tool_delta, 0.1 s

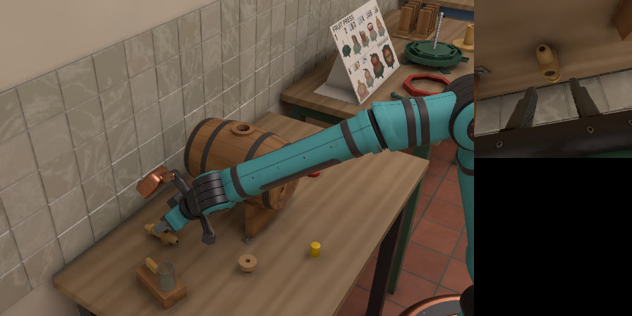R -183 834 952, -58 72 39, -56 0 -83, 48. Camera 898, 0 56 83, 100 1 0

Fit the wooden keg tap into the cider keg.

R510499510
